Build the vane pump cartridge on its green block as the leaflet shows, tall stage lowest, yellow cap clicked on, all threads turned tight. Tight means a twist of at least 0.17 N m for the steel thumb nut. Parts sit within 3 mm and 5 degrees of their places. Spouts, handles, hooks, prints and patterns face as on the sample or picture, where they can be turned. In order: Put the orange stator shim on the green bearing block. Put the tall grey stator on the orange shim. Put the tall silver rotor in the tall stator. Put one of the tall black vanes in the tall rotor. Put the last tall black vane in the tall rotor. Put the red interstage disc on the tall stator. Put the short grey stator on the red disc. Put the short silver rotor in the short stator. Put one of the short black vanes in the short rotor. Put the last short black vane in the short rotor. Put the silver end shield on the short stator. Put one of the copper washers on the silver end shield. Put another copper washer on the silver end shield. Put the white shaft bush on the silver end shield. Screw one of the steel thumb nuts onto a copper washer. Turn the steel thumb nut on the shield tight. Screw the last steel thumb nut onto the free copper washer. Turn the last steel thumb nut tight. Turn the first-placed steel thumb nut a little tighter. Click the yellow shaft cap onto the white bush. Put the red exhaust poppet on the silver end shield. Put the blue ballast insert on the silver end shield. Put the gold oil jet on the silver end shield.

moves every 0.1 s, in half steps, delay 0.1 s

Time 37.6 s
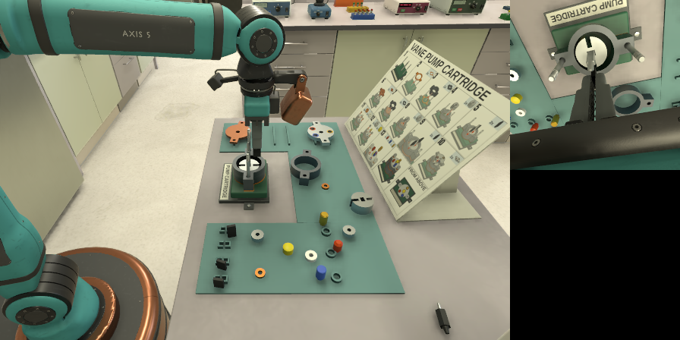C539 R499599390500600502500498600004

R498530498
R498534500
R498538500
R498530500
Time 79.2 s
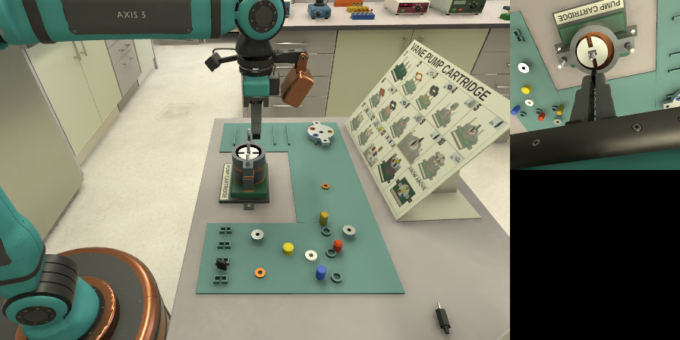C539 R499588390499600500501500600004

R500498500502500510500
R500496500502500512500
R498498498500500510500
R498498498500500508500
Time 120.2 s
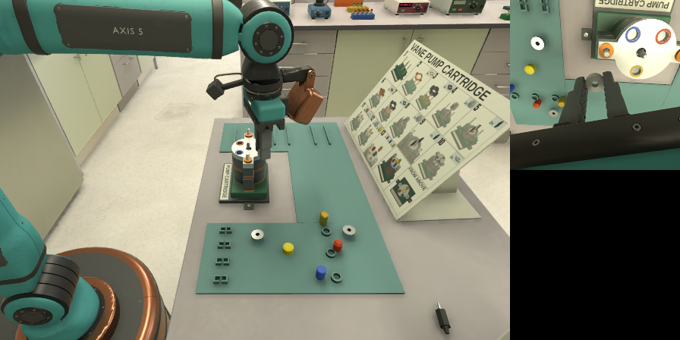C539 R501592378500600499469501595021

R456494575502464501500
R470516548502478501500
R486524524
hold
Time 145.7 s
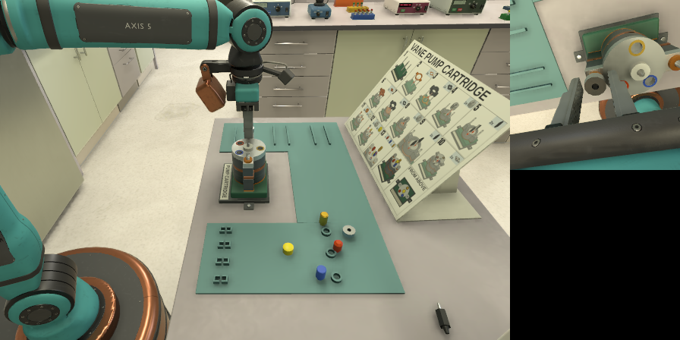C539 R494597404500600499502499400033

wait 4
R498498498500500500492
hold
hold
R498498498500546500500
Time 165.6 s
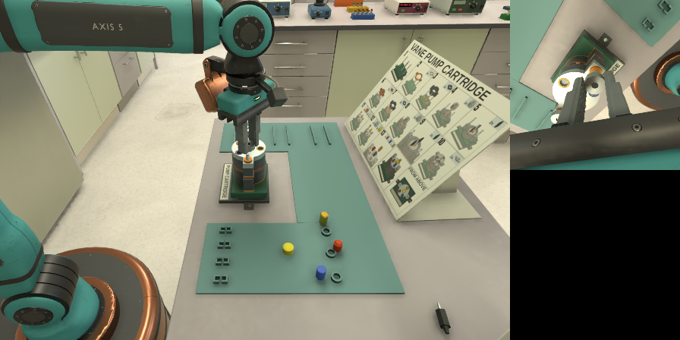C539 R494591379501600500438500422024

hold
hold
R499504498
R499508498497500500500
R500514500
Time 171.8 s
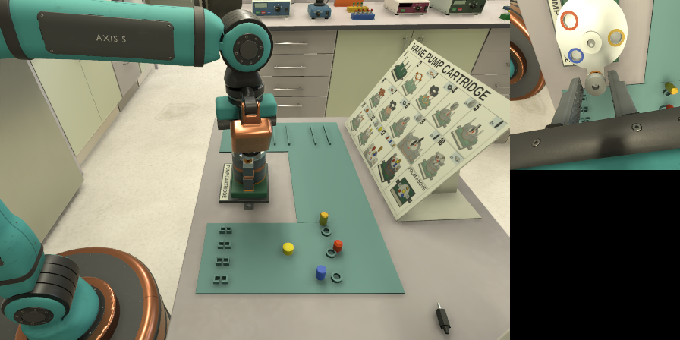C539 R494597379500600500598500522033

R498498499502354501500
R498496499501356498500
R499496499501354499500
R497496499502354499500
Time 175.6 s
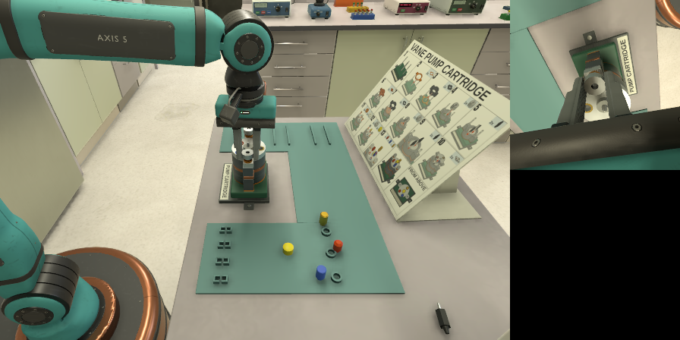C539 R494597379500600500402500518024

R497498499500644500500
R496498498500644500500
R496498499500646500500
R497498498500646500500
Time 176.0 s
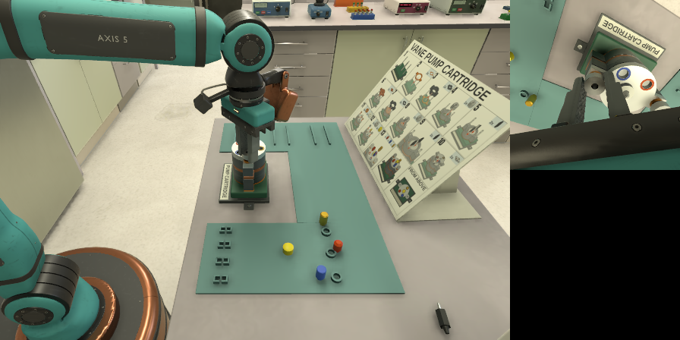C539 R494597379500600500446500584024

R496498499500646500500
R496498499500646500500
R496498500500646500500
R496498499500646500500
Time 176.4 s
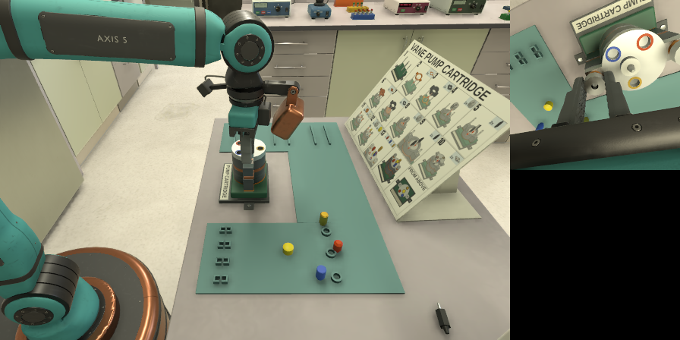C539 R494597379500600500525500597024

R496498500500644500500
R497498500500644500500
R497498500500644500500
R497498501500646500500
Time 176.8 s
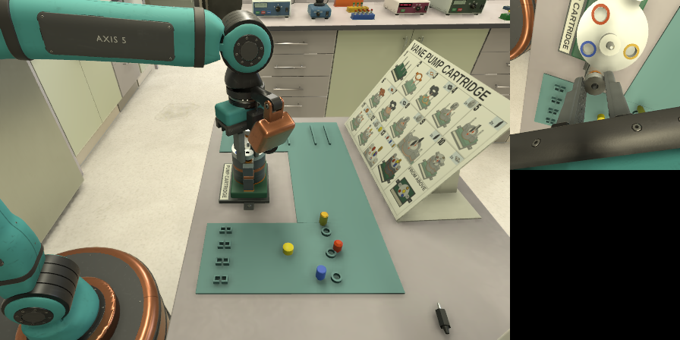C539 R494597379500600500588500547024

R498498501500646500500
R498498500500646500500
R498498500500646500500
R498498501500646500500
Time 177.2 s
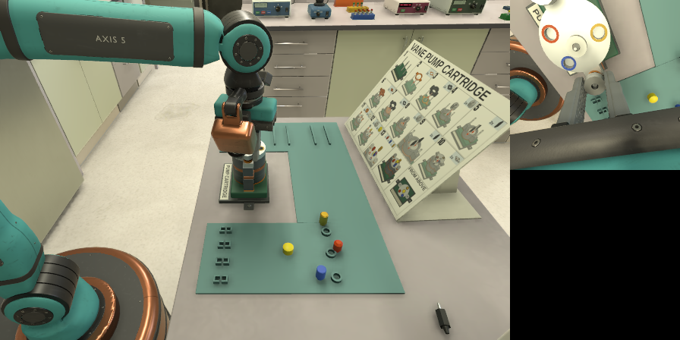C539 R494597379500600500595500468024

R498498501500638500510
R499498501500600500509
hold
hold
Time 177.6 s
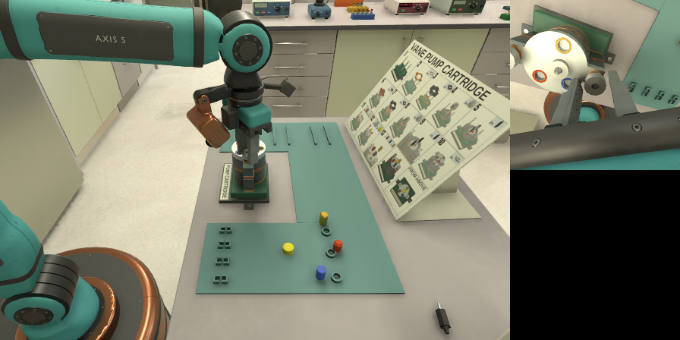C539 R494597379500600500546500411033

R498498499500506500500
hold
hold
hold
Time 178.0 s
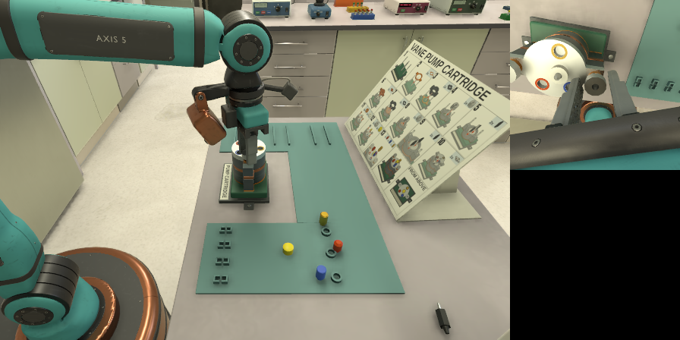C539 R494597379500600500538500407033

R498496499500454500500
R498496499500408500500
R498498499500372500500
R498498499500360500500
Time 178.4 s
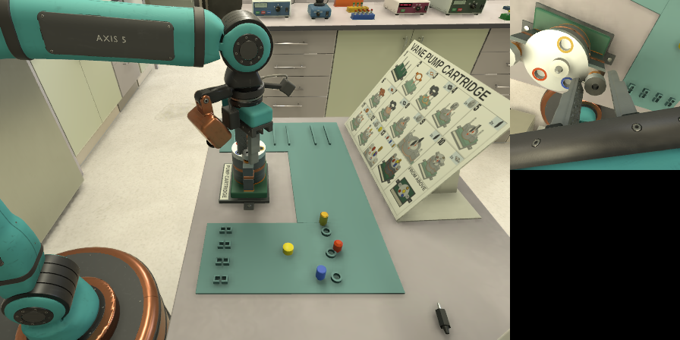C539 R494597379500600500563500422033

R497498500500356500500
R497498499500356500500
R497498499500354500500
R498498498500354500500
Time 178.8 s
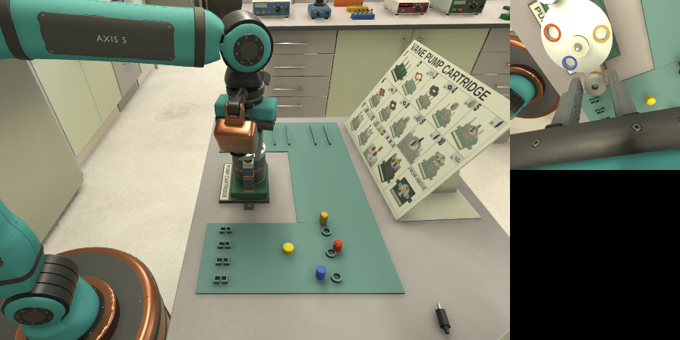C539 R494597379500600500600500492033

R498498500500354500500
R498498500500354500500
R498498499501354498500
R498496499501356498500
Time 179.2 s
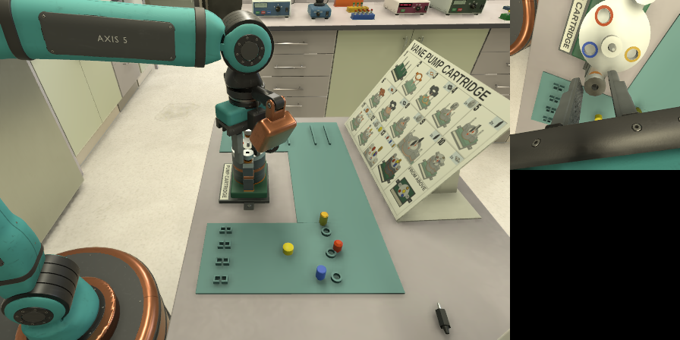C539 R494597379500600500574500568033

R497496500501356499500
R497496499500356500500
R497498499500354500500
R498498498500354500500
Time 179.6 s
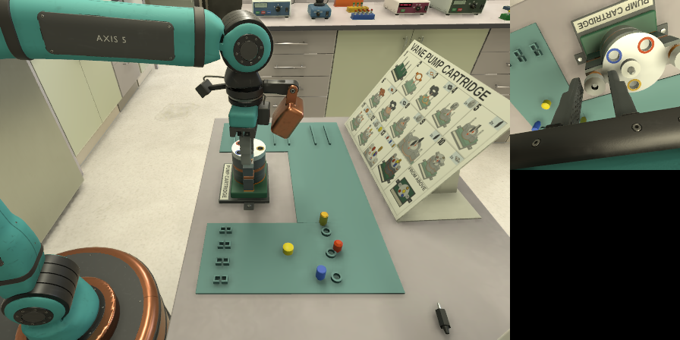C539 R494597379500600500501500600033

R498498500500354500500
R498498499500354500500
R498498499500354500500
R498498499500354500500
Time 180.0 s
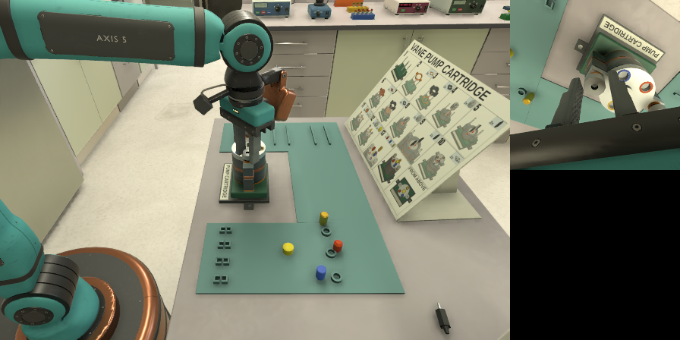C539 R494597379500600500427500568033

R497498500500354500500
R497498499501354502500
R498498500500356502500
R500498500500356500500
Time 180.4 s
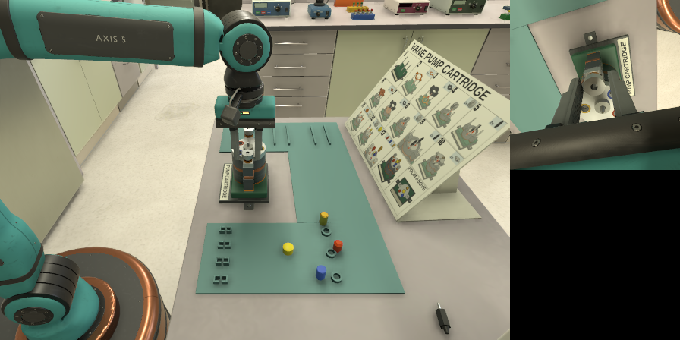C539 R494597379500600500400500493033

R498498500500354500500
R498498499500354500500
R498498499500354500500
R499498499500362500500
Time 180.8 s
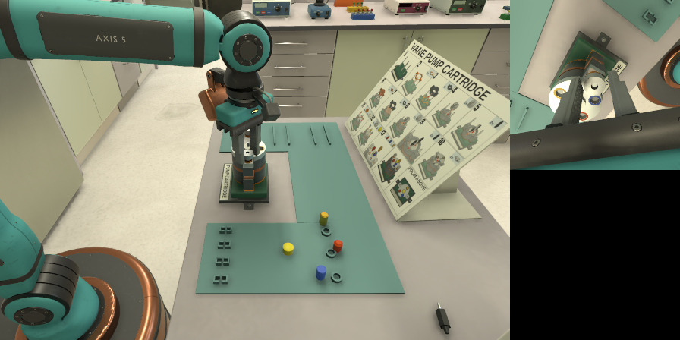C539 R494597379500600500437500422033

R499498498500400500500
hold
hold
R498498500500494500486
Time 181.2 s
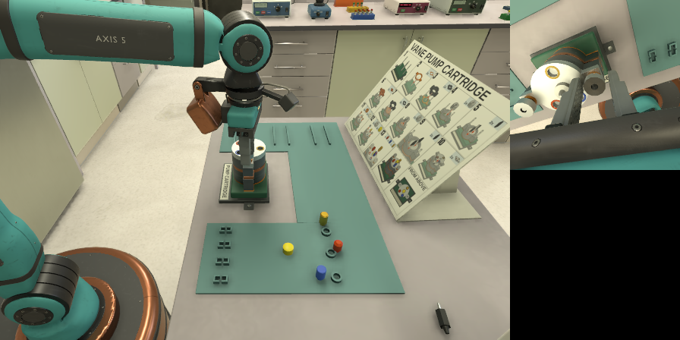C539 R494597379500600500485500401033

hold
hold
hold
hold
R498496500500500500490
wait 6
R498496500500546500500
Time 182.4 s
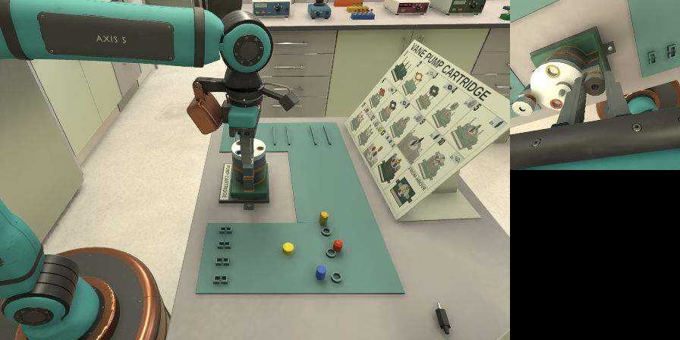C539 R494597379500600500487500401024

R498496500500592500500
R498496500500628500500
R498496501500640500500
R498496501500644500500
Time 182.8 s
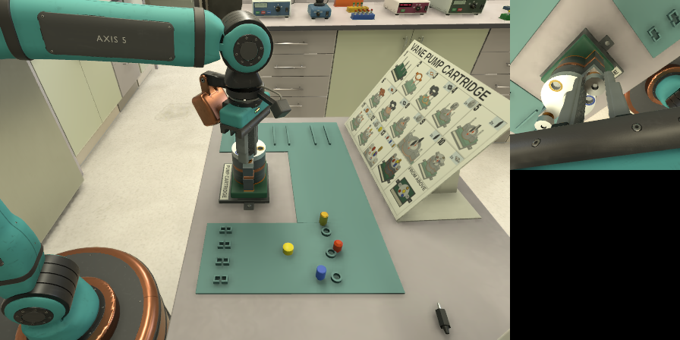C539 R494597379500600500442500419024

R497496500500644500500
R497496500500644500500
R497496501500646500500
R498496501500646500500
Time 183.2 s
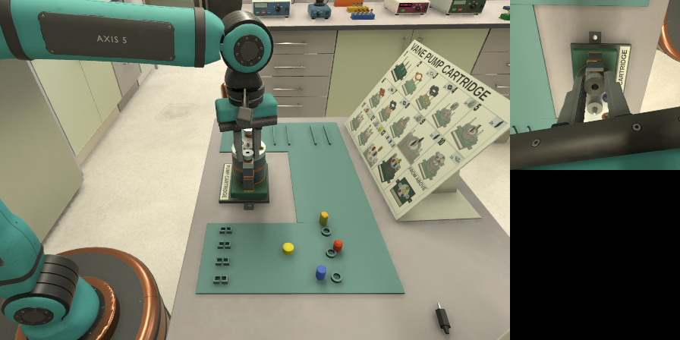C539 R494597379500600500401500487024

R498496500500646500500
R498496500500646500500
R498496501500646500500
R498496501500646500500
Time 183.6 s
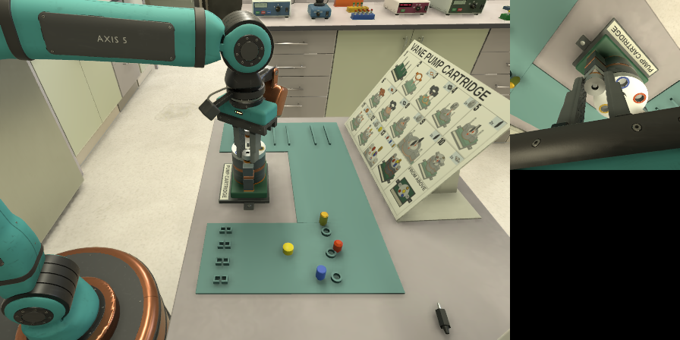C539 R494597379500600500423500564024

R497496500500646500500
R497496501500646500500
R497496501500644500500
R498496502500644500500
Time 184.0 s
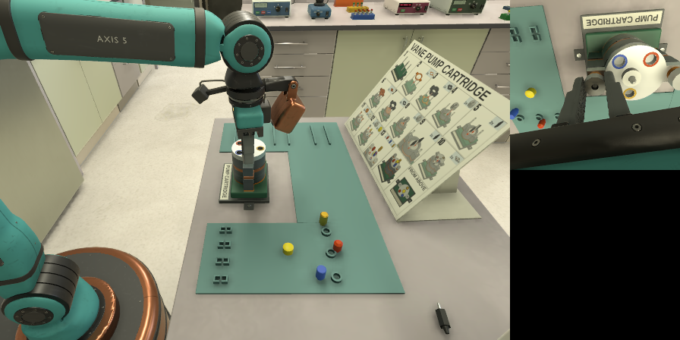C539 R494597379500600500495500600024

R498496500500646500500
R498496501500646500500
R498496501500646500500
R498496501500646500500
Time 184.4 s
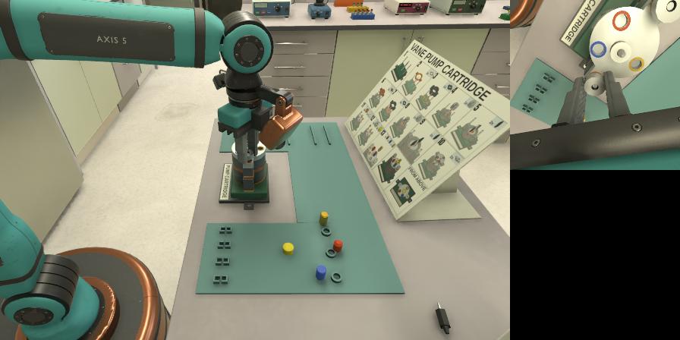C539 R494597379500600500570500572024

R497496500500646500500
R497496501500646500500
R498496501500646500500
R498496500500646500500
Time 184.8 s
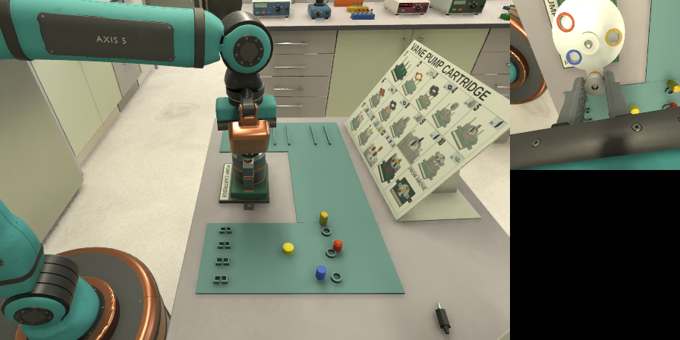C539 R494598379500600500600500497024

R498496500500644500500
R498496501500644500500
R498496501500638500510
R497496500500600500509
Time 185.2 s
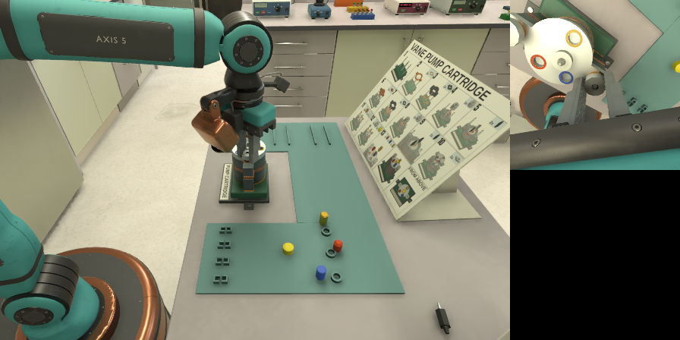C539 R494598379500600500567500425024

R497496500500556500500
hold
hold
hold
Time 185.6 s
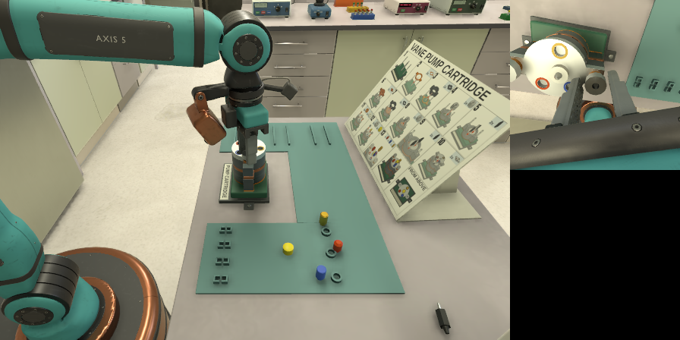C539 R494597379500600500538500407033

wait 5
R498500499
hold
hold
hold
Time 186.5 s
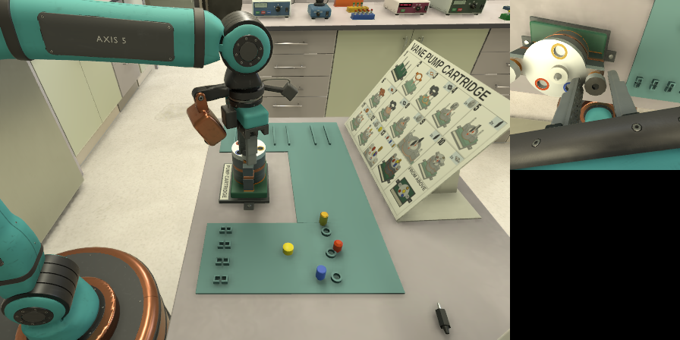C539 R494598379500600500538500407033

R498496499500456500500
R498496499500410500500
R498498499500374500500
R498498499500360500500
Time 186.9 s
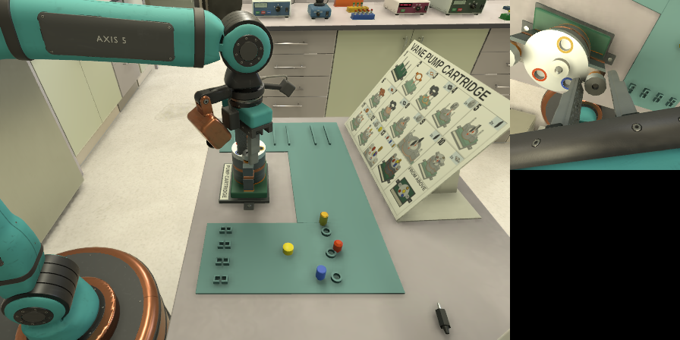C539 R494597379500600500562500422033

R499498499500356500500
R497498499500354500500
R497498499500354500500
R498498500500354500500
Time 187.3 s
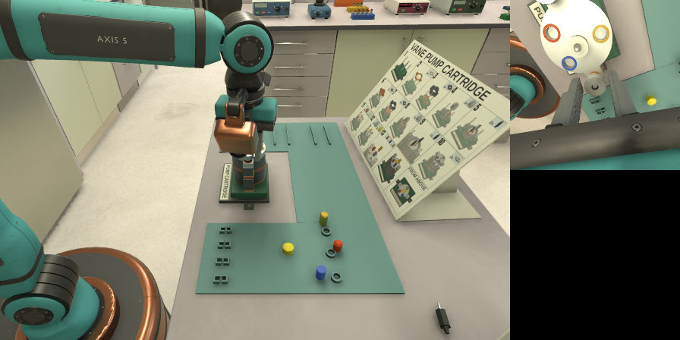C539 R494598379500600500600500491033

R498498500500354498500
R498498500500354498500
R498496499501356498500
R498496499500356500500
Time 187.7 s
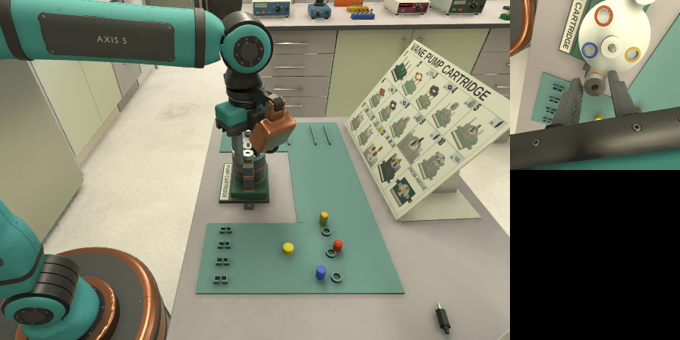C539 R494598379500600500574500567033

R499498499500356500500
R497498499500354500500
R497498499500354500500
R498498500500354500500
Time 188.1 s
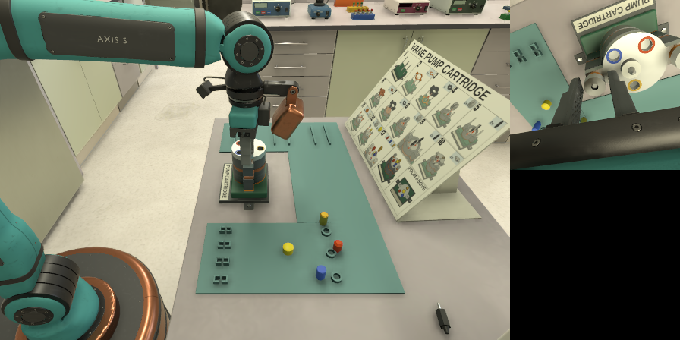C539 R494598379500600500501500600033

R498498500500354500500
R498498499502354501500
R498498499502354501500
R498498499500356500500
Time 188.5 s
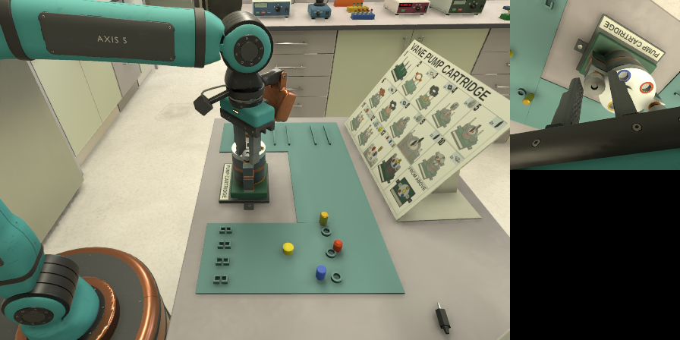C539 R494598379500600500427500569033

R499498498500356500500
R497498499500354500500
R498496499500354500500
R498498500500354500500
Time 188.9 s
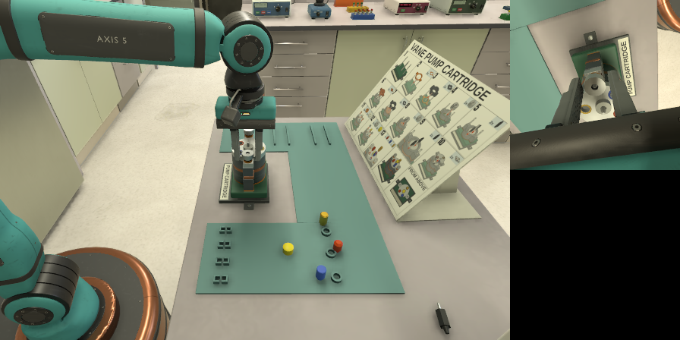C539 R494598379500600500400500494033

R498498500500354500500
R498498499500354500500
R498498499500356500500
R499498499500362500500
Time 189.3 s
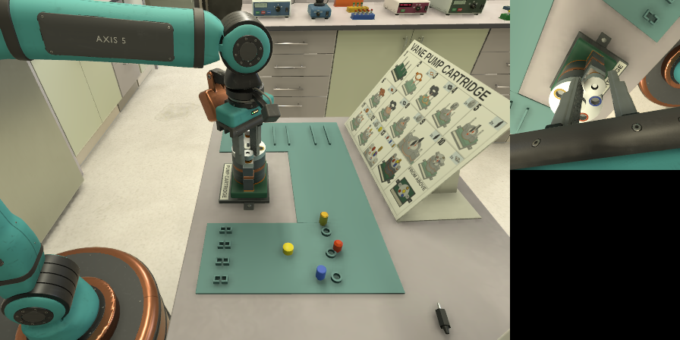C539 R494598379500600500437500422033

R497498499500400500500
hold
hold
R498498500498494500486
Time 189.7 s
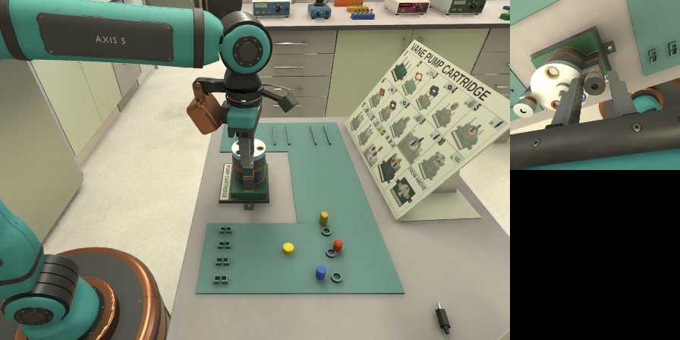C539 R494598379500600500485500401033

hold
hold
R500498500500500500500
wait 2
R500498500500546500490
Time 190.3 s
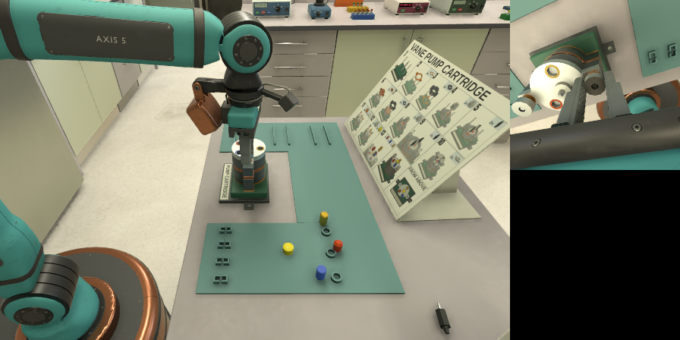C539 R494598379500600500486500401024

R500498500500592500500
R500498500500628500500
R499498498500640500500
R499498498500644500500
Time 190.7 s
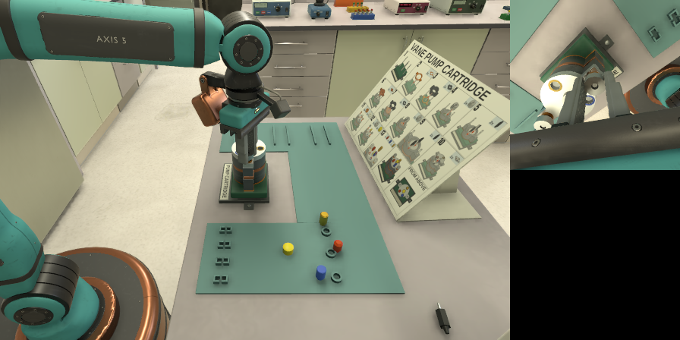C539 R494598379500600500442500419024

R499498498500646500500
R498498499500648500500
R498498499500648500500
R499498498500646500500
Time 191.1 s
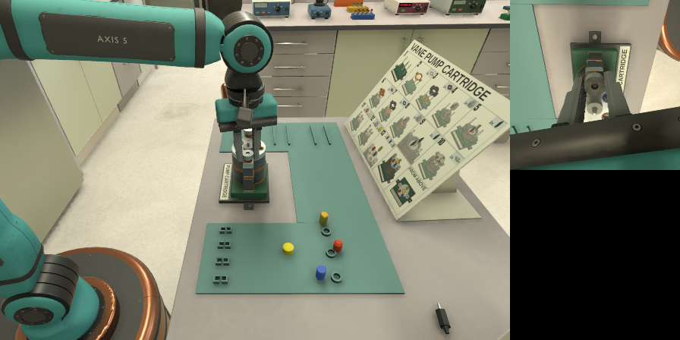C539 R494598379500600500401500487024

R498498498500646500500
R498498498500646500500
R497498499500646500500
R496498498500646500500
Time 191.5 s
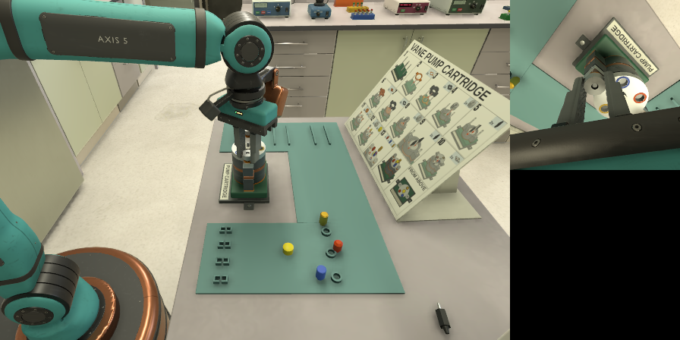C539 R494598379500600500423500564024

R496498499500644500500
R496498500500644500500
R496498499500646500500
R496498499500646500500
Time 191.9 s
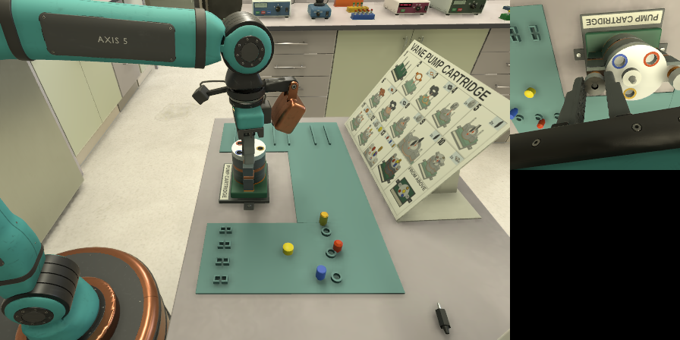C539 R494598379500600500495500600024

R496498500500646500500
R496498499500646500500
R496498500500646500500
R496498501500646500500
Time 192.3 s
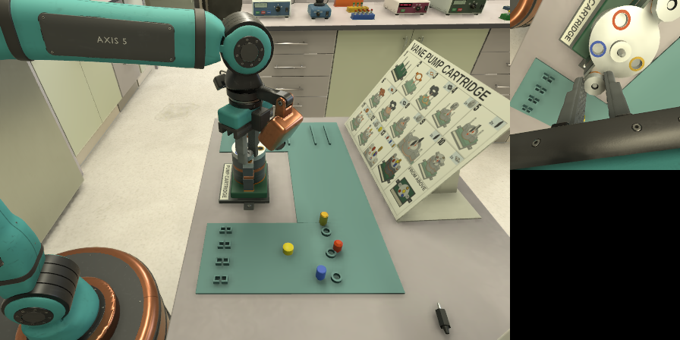C539 R494598379500600500570500571024

R497498500500644500500
R497498501500644500500
R498498501500644500500
R498498502500646500500
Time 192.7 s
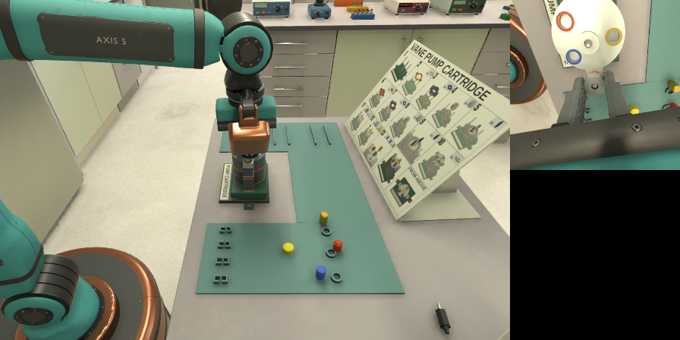C539 R494598379500600500600500498024

R498498500500646500500
R498498501500646500500
R498498501500638500510
R499498501500600500509
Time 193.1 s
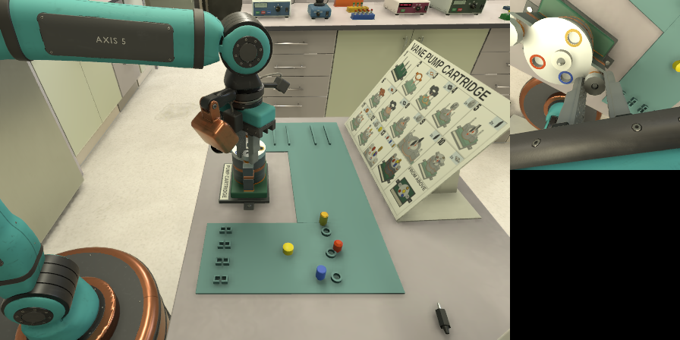C539 R494598379500600500566500425024

R499498502500556500500
R498498499
hold
hold
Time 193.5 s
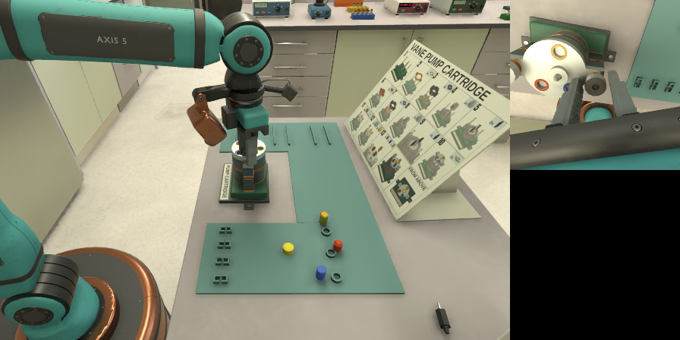C539 R494598379500600500537500407033

hold
R498496499500454500500
R498496499500408500500
R498498499500372500500
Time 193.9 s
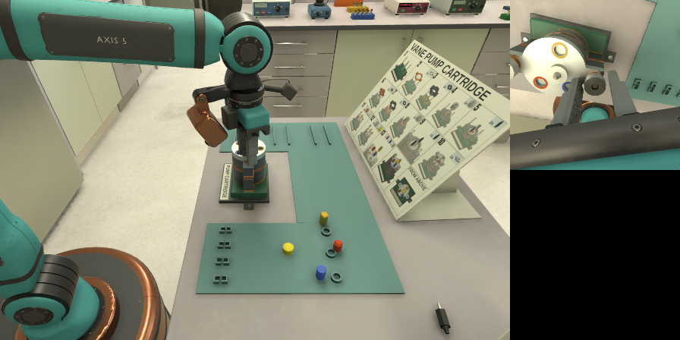C539 R494598379500600500548500412033

R497498501500360500500
R497498500500356500500
R497498499500354500500
R497498499500354500500
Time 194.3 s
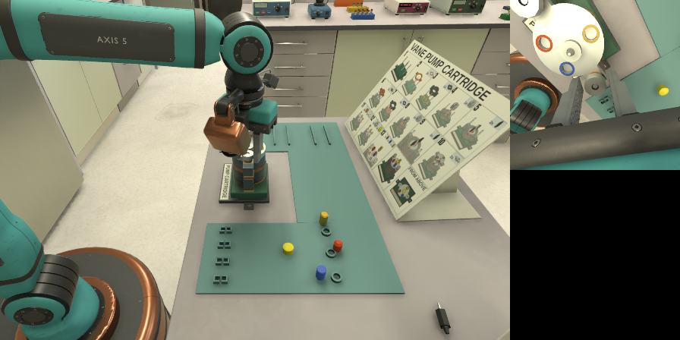C539 R494598379500600500596500471033

R498498500500354500500
R498498500500356500500
R498498500500356498500
R498498499501354498500
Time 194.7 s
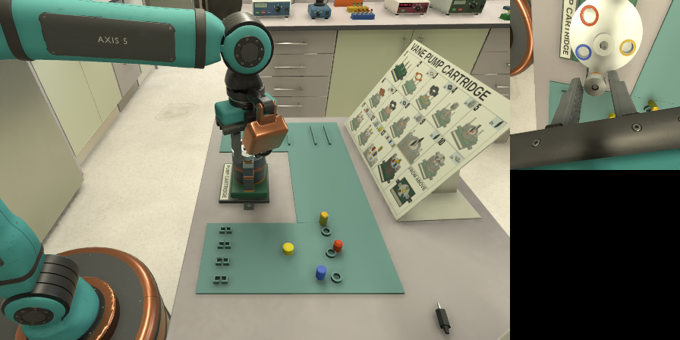C539 R494598379500600500586500551033

R498496499501354498500
R499496499500354500500
R497498499500354500500
R497498499500354500500
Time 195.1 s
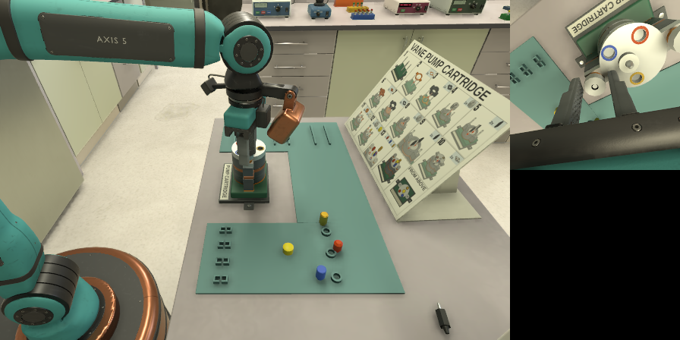C539 R494598379500600500521500598033

R498498500500354500500
R498498500500354500500
R498498499500354500500
R498498499500356500500
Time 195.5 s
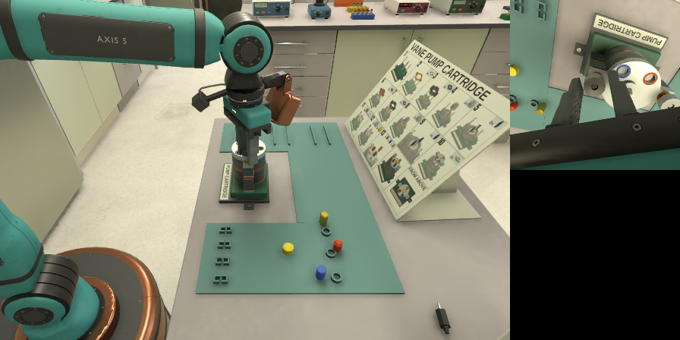C539 R494598379500600500443500582033

R498498499502356501500
R499498498501356502500
R499498498500354500500
R498498499500354500500
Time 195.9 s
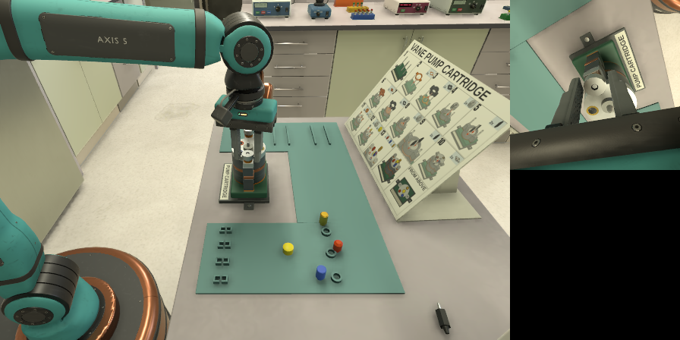C539 R494598379500600500401500514033

R498496500500354500500
R498498500500354500500
R498498499500354500500
R498498499500354500500
